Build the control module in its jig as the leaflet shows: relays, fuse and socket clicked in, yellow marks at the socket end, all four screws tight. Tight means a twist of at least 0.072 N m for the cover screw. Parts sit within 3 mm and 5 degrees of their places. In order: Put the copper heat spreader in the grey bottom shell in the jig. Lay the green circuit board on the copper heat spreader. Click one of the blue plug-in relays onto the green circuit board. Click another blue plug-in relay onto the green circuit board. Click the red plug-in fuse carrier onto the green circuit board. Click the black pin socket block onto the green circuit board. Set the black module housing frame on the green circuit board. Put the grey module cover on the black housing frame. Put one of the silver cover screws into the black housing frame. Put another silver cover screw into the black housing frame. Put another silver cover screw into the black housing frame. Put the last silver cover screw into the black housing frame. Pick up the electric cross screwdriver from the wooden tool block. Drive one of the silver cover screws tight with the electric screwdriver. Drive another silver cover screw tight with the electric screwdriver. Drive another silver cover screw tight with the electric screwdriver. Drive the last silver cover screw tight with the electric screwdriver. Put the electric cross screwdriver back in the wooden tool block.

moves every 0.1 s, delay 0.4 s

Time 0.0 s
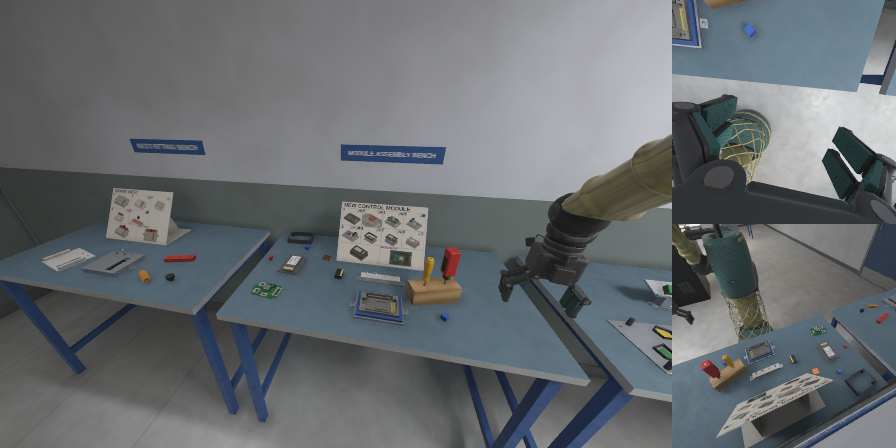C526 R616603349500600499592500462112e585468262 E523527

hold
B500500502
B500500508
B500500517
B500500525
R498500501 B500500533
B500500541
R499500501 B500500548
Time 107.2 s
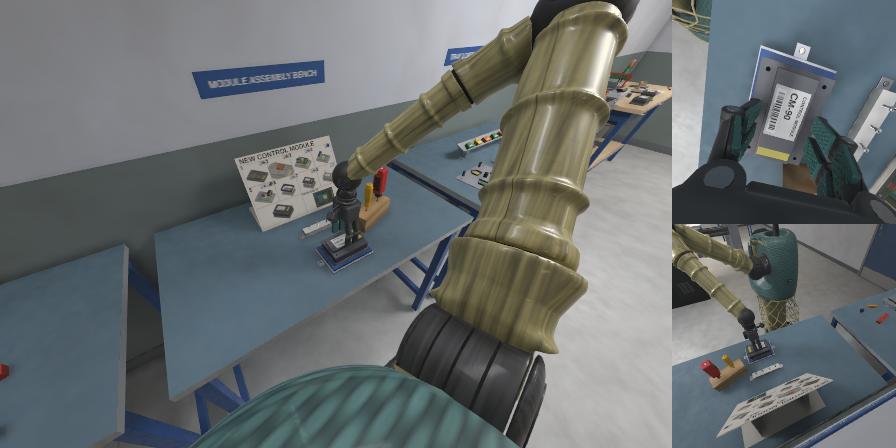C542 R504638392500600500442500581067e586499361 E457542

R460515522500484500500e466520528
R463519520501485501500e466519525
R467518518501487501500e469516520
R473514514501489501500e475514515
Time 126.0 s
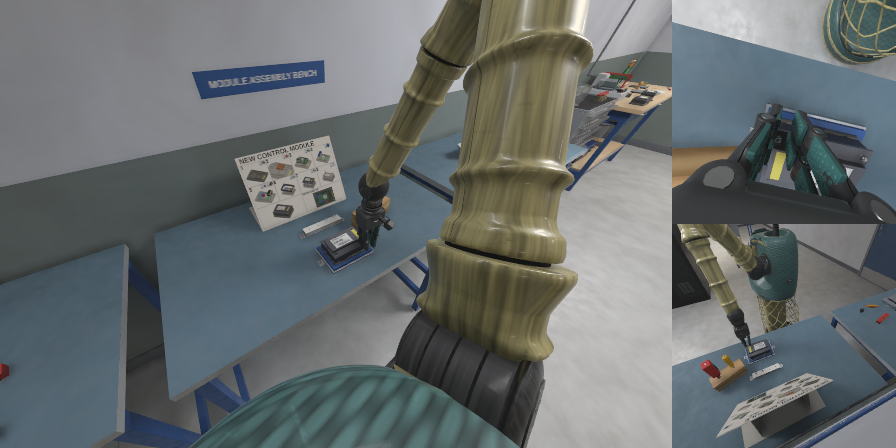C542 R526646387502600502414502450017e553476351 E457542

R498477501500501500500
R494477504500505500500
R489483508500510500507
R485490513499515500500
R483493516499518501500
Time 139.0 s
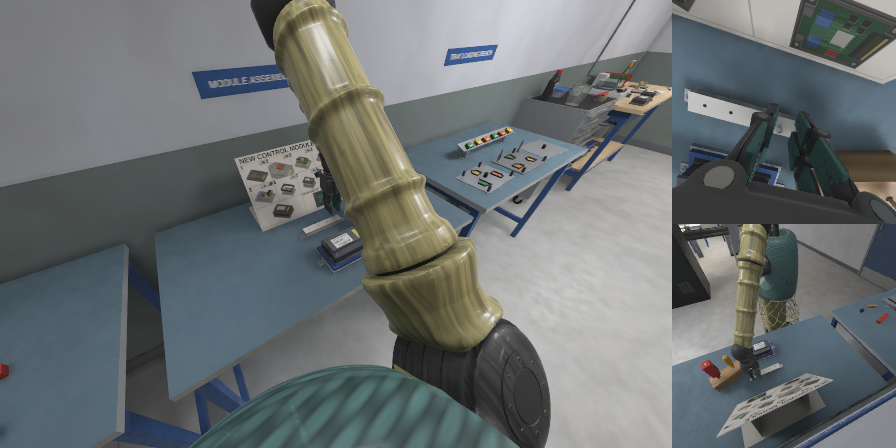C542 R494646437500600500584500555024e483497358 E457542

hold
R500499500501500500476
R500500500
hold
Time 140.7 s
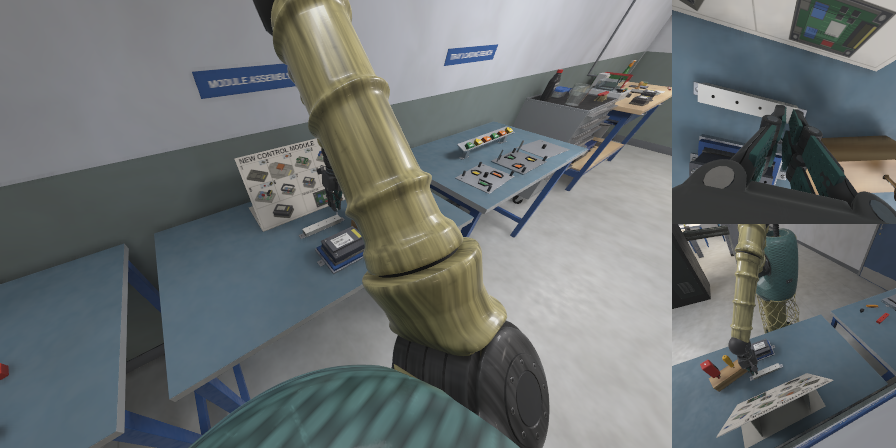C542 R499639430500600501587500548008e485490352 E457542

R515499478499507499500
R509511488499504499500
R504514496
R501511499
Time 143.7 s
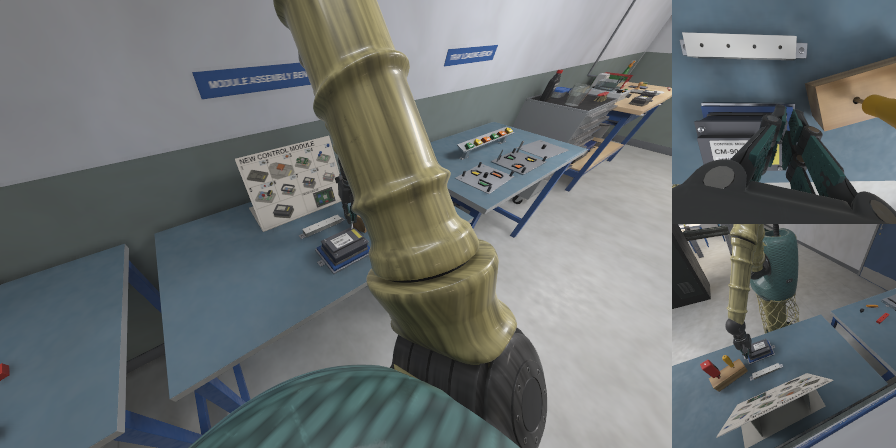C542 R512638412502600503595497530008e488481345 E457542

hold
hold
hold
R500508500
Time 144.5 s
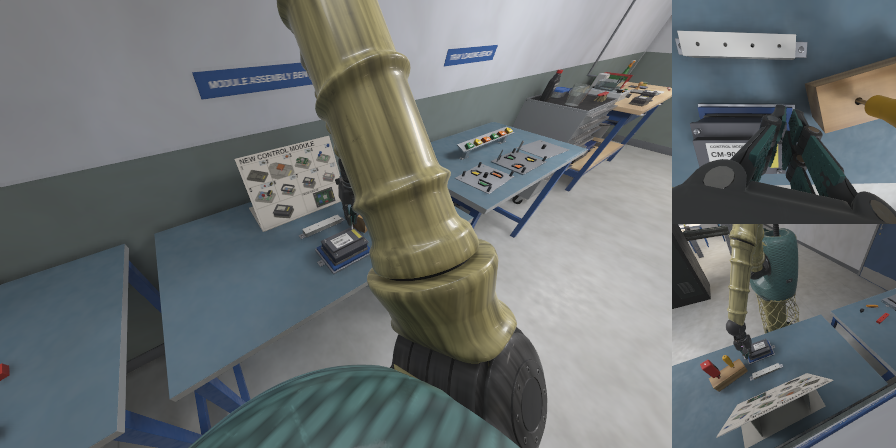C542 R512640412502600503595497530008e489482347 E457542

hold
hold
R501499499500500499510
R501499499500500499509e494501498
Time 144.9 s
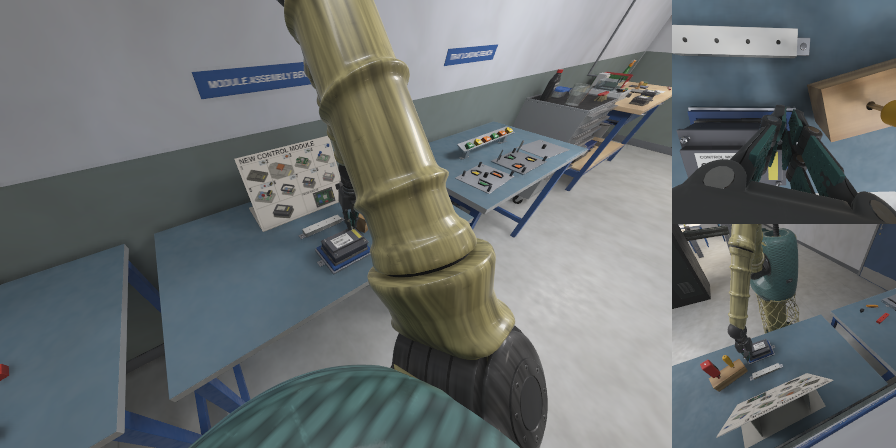C542 R512646412502600502595497530008e490485351 E457542

Re496501498
hold
R498500500
hold
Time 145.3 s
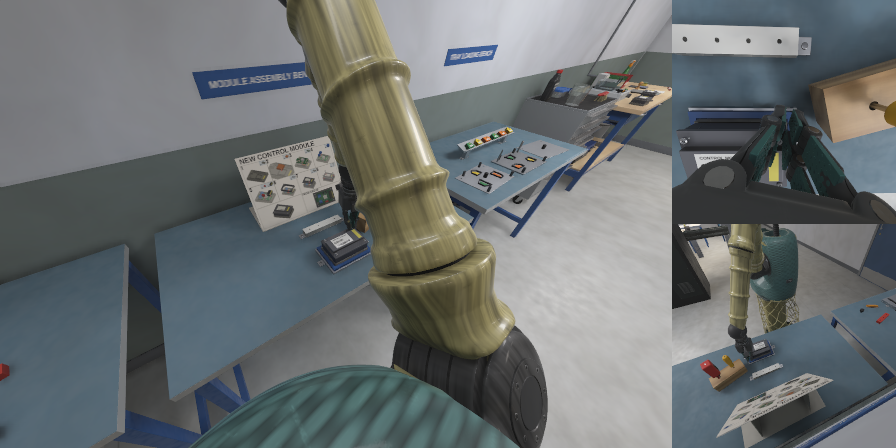C542 R512646412502600502595497530014e490486351 E457542

hold
hold
hold
hold
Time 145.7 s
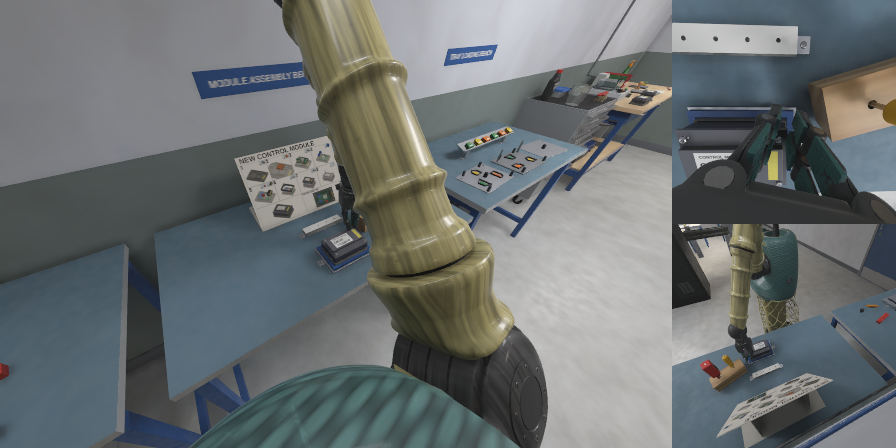C542 R512645412502600502595497530017e489485351 E457542

R500488499
R501475499
R501468499e495484479
R500467499500500500540e493485478
R500467501500500500540e493486477
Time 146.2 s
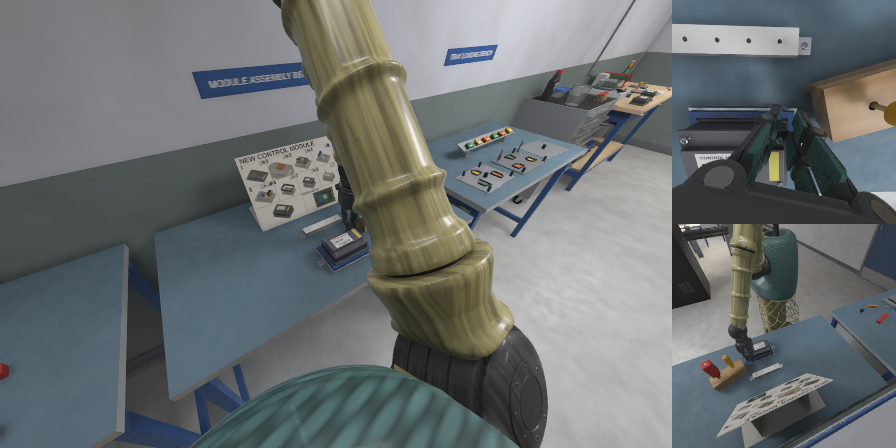C542 R512645412502600502595497530017e489486350 E457542

R501467502500501500540e494487478
R502468502500503500535e494489480
R504469504500506500500e493492483
R507470508499512500500e490497487
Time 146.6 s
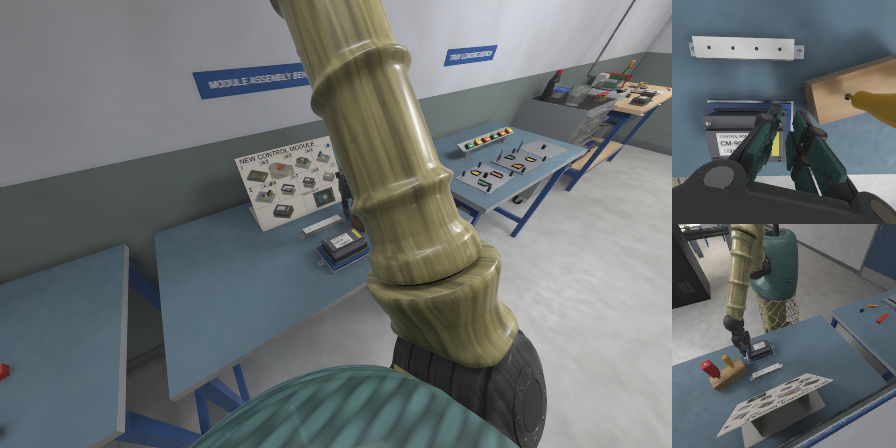C542 R512631412502600503595497530023e487479342 E457542

R510470512499517500500e488501491
R513473516500519501500e490504498
R516478519500519501500
R520484523499519500500
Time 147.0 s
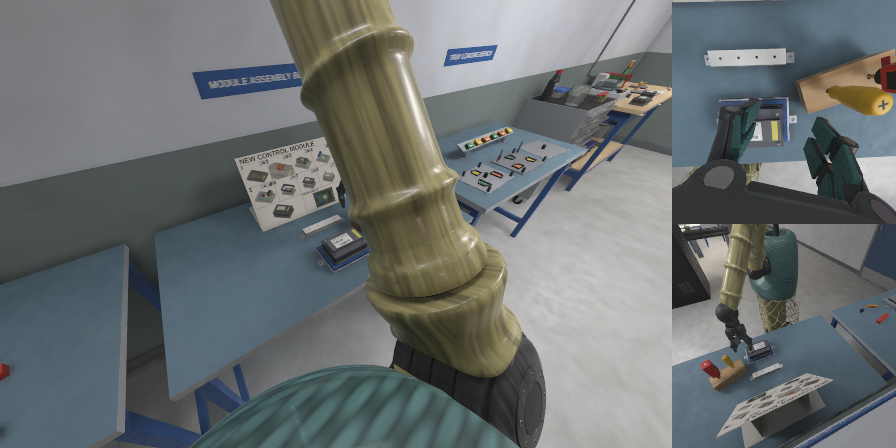C542 R514617414502600503597497523068e485474333 E457542

R521489526499518500500
R522492527500518501500
R523491527501519501500
R524490527500519500500e502515522
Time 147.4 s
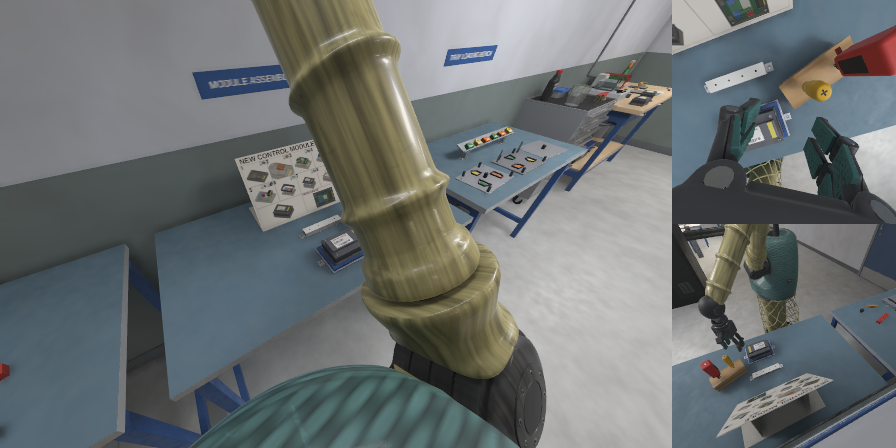C542 R520606422502600502600499494068e481475331 E457542

R523490527500519501500e503516522
R522492526500518501500
R522493524500516500500
R516496518501513500500
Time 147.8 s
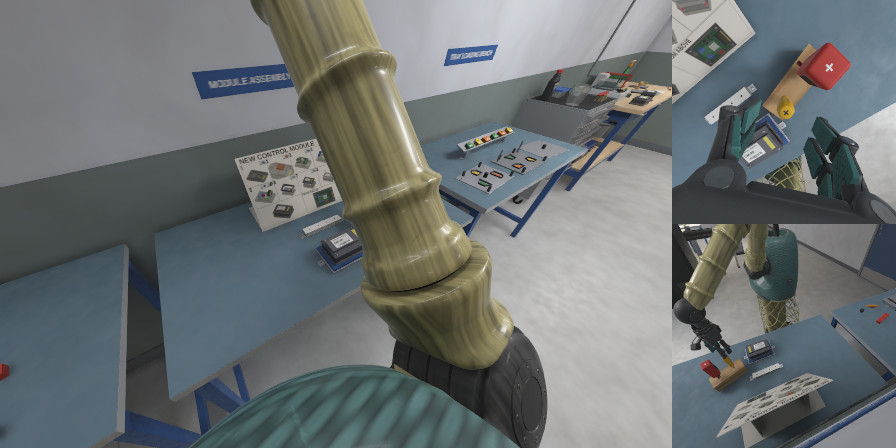C542 R530601434501600501594499465068e482480340 E457542

R511501512501510500500
R505505506500505500500
R502507502500502500500
R501505501
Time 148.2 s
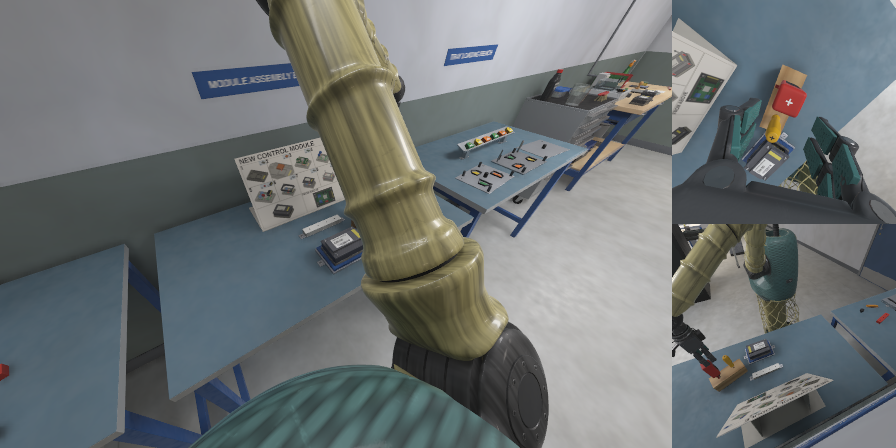C542 R540598445500600500581500442068e485487350 E457542

hold
hold
hold
R499500499
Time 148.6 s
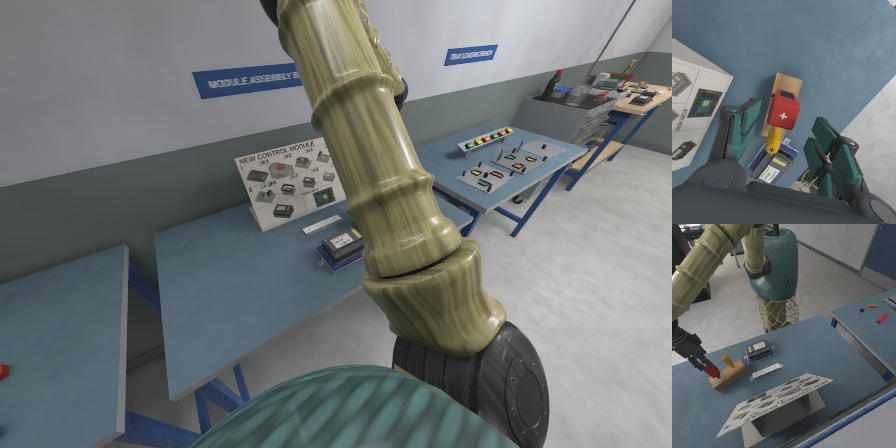C542 R542601448500600500577500436068e487490354 E457542

hold
R499500499
R499500499
hold
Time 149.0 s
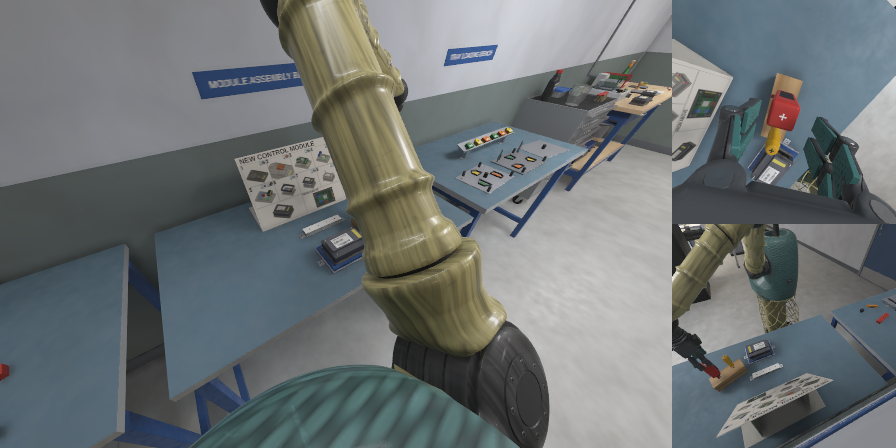C542 R542600448500600500577500436068e487490354 E457542

hold
R498506500e497504503
R497513500e496507505
R498516500e498507505
R500515499
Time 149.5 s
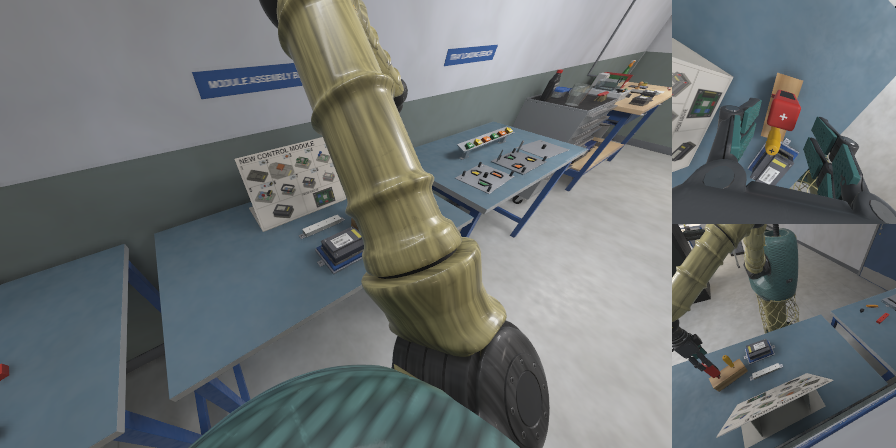C542 R542601448500600500577500436068e487490354 E457542

R501514499
R500514499
R499515499
R499516500
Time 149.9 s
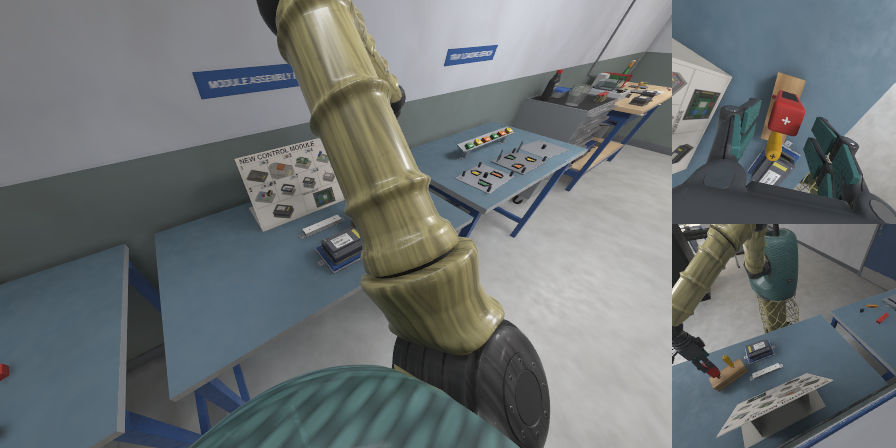C542 R541606448500600500577500436068e486493356 E457542

R500515500
R500515499
R500514499e499507506
R499513500e498508506
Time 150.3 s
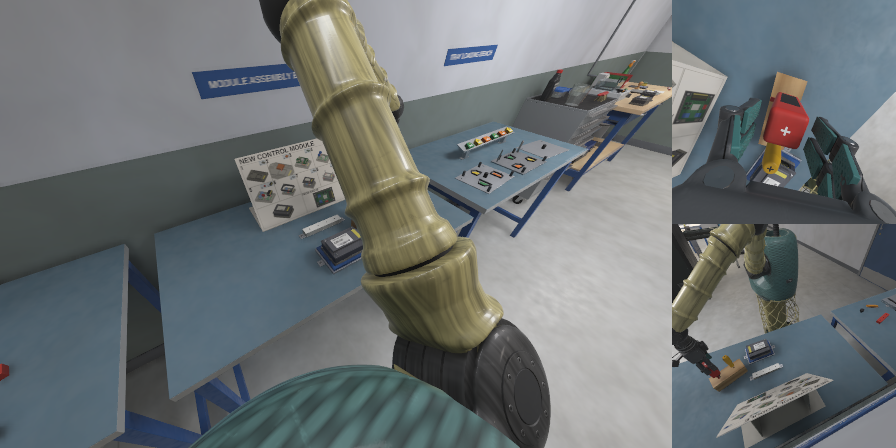C542 R541612448500600500577500436068e486495358 E457542

R499511500
R500507499
R500502499
hold
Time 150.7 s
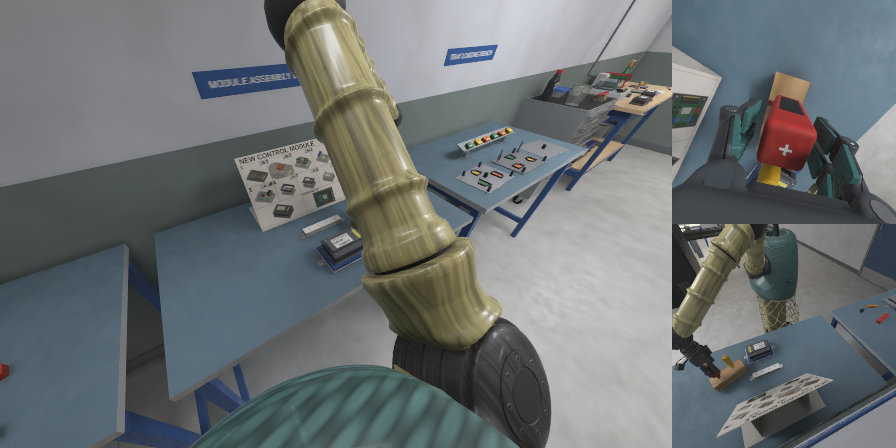C542 R541620448500600500577500436068e486499362 E457542

R500499499500500500465
hold
hold
hold
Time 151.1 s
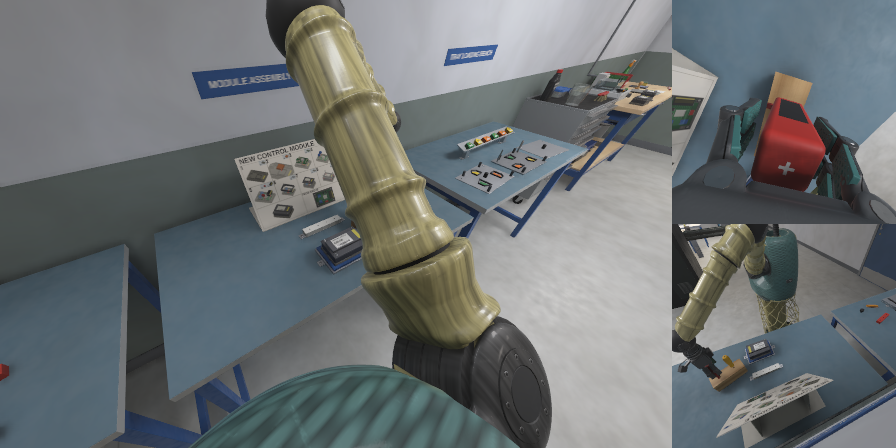C542 R541623448500600500577500436068e487500362 E457542

hold
hold
hold
hold
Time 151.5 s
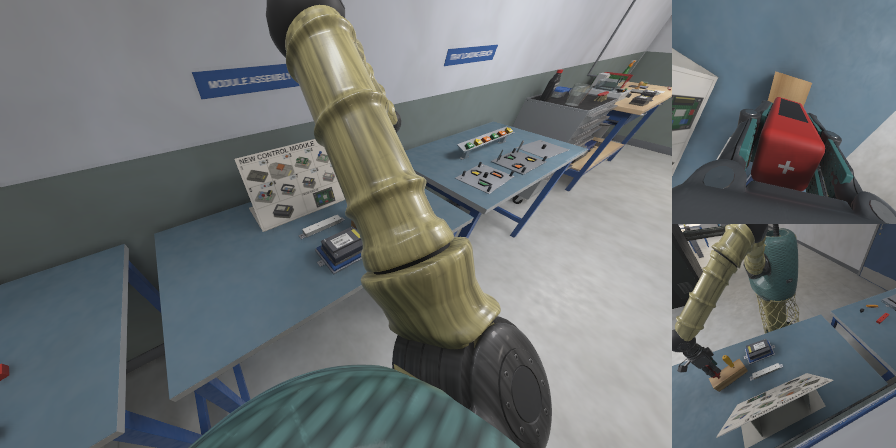C542 R541623448500600500577500436042e487500362 E457542

R500499500
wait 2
R500489500
R500479500
R499472499
R499470498
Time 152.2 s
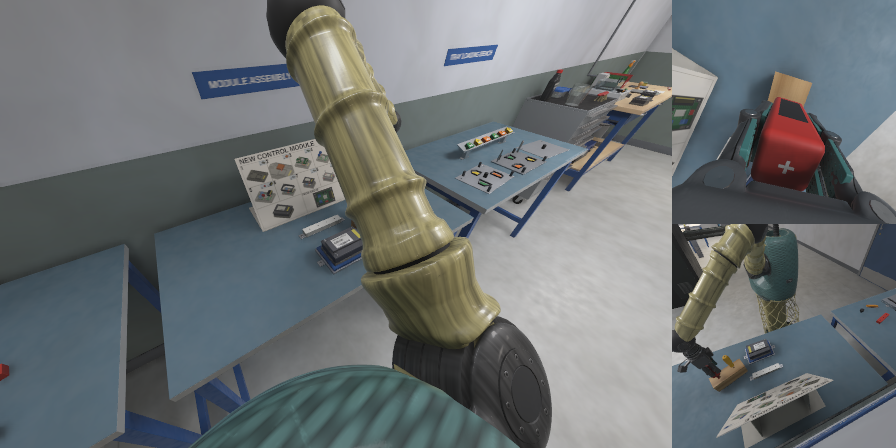C542 R542623448500600500577500436042e487500363 E457542

R500470499e496490489
R500471499e496492490
R497473499
R493473497
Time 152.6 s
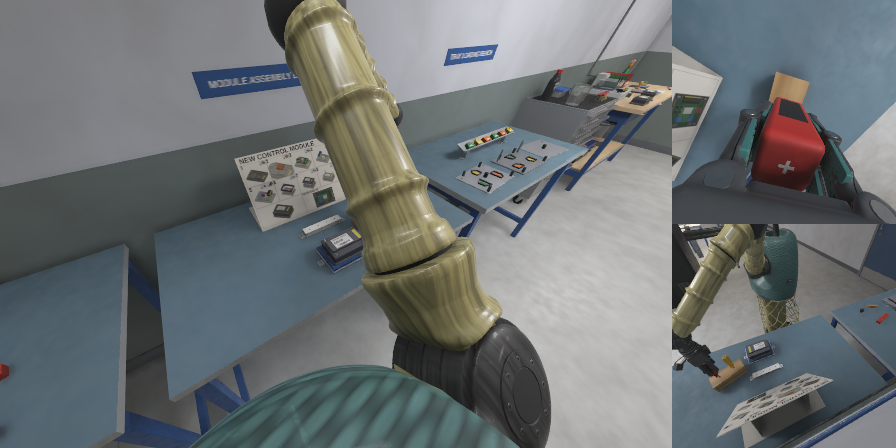C542 R541615448500600500577500436042e487495358 E457542

R482474492
R471476488
R463479483e473492473
R460483476e470493469
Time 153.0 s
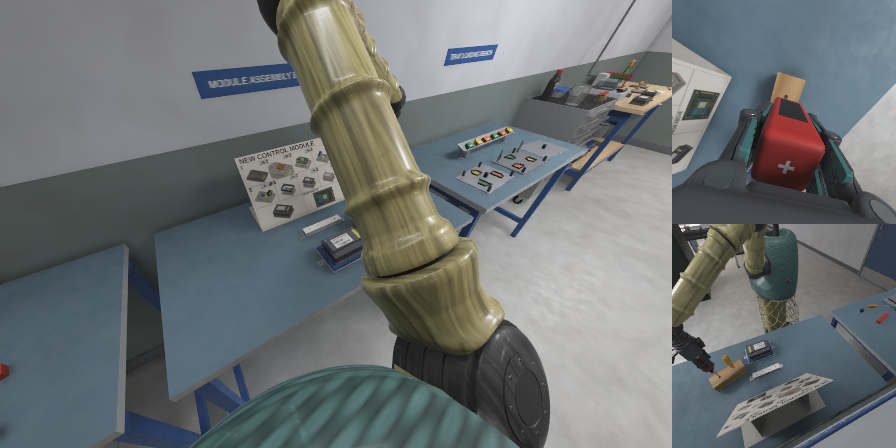C542 R541604448500600500577500436042e486492355 E457542

R466493467e473491467
R475502460e478490467
R482509455e481490468
R485512454e483492469
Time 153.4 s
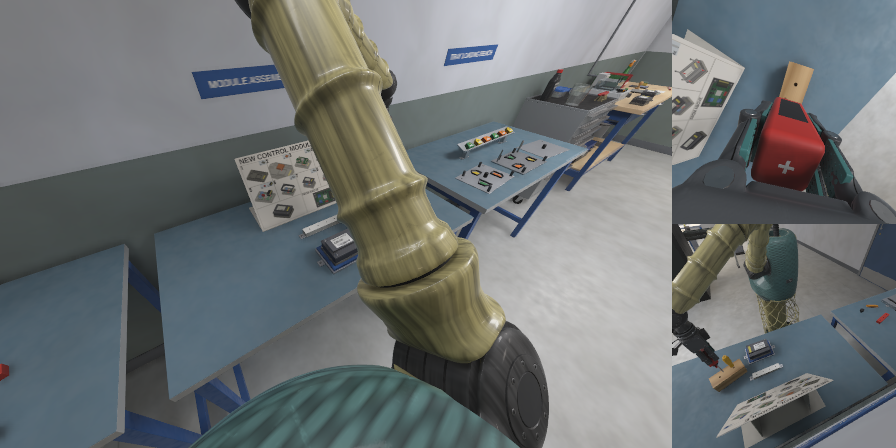C542 R530594443500600500577500436042e478487345 E457542

R488513456e486493471
R490512460e488494475
R493512469e491497482
R495513479
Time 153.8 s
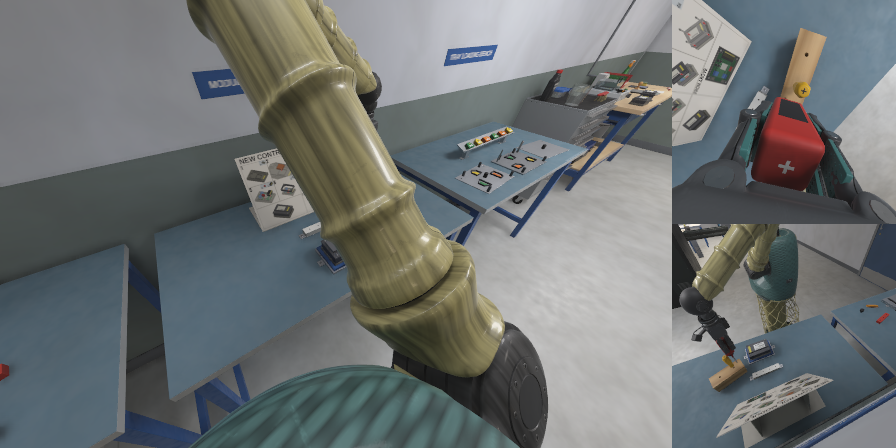C542 R518595426500600501577501436042e467483330 E457542

R497512489
R500508496
R501505499
R500503499
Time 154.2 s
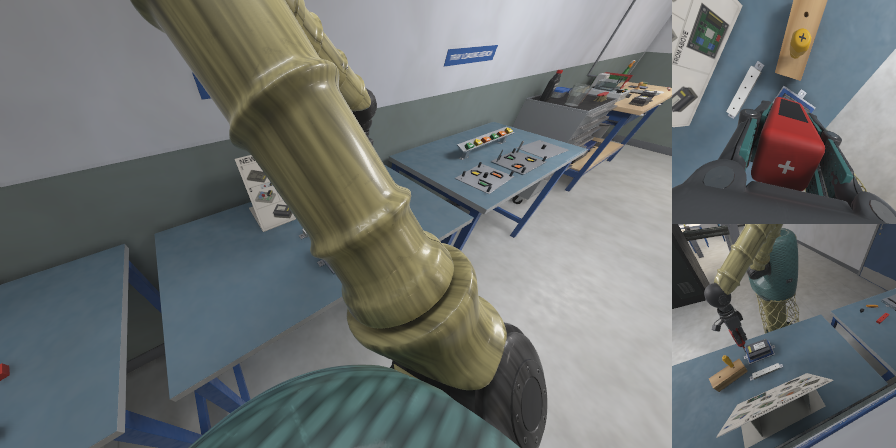C542 R513601408500600501577500436042e461481319 E457542

R500502499
hold
hold
hold
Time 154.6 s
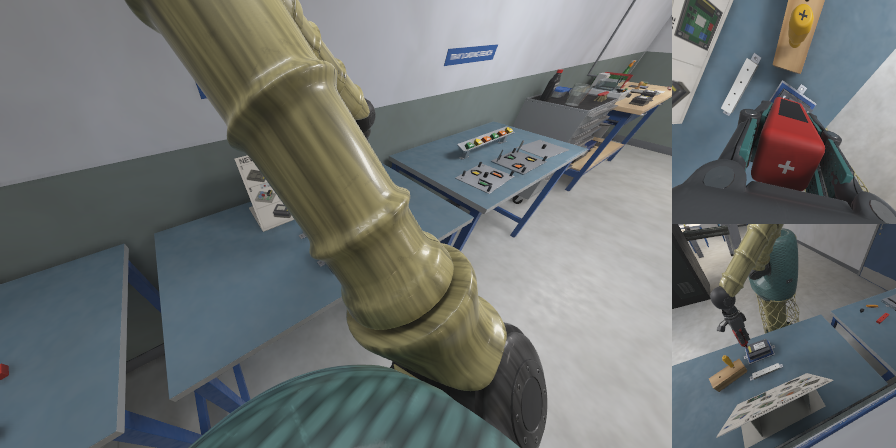C542 R513605406500600500577500436042e462481320 E457542

hold
Re507494500
Re522483500
Re534476500
Re539476501
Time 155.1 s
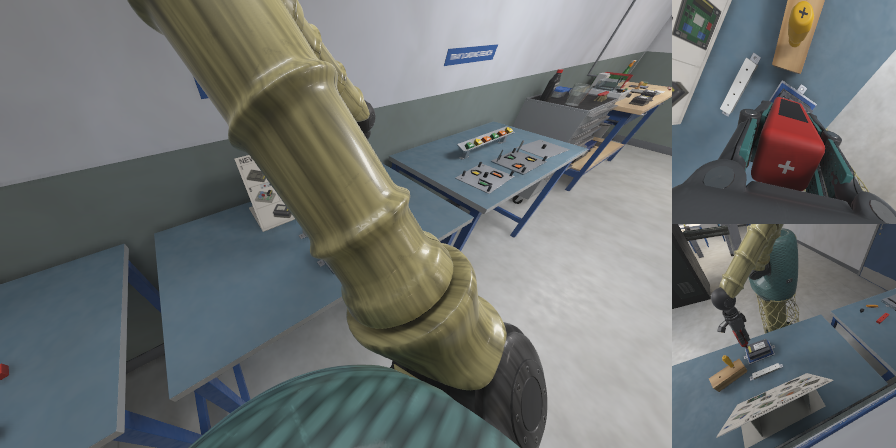C542 R513606406500600500577500436042e462481320 E457542

R499498500e539478501
Re538480501
Re538483502
R501498499e538484502
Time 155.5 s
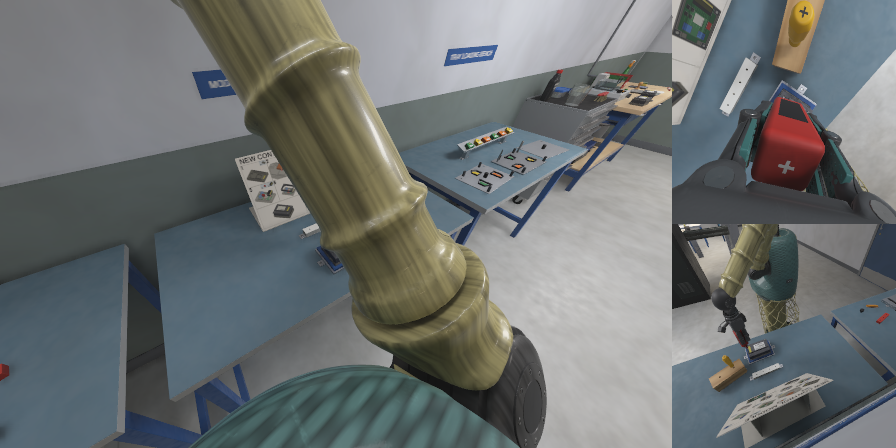C542 R513606406500600500577500436042e474473321 E457542

Re538486503
Re533490502
R499498500
hold
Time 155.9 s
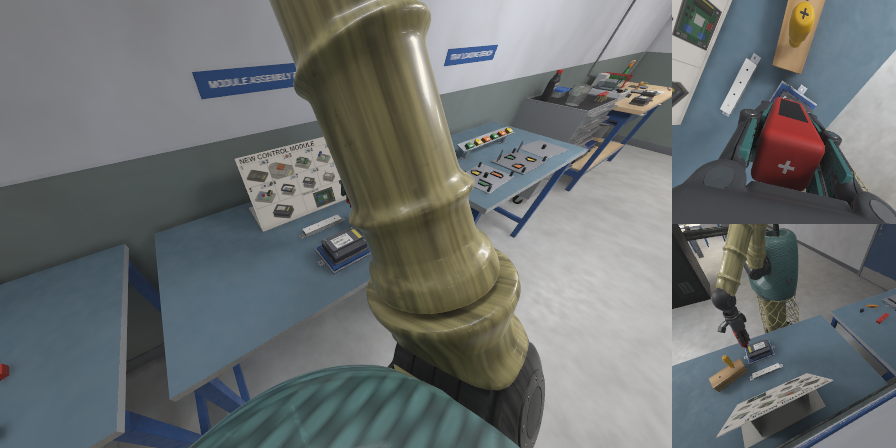C542 R513606406500600500577500436042e487467321 E457542

hold
hold
hold
R499503498501500500500
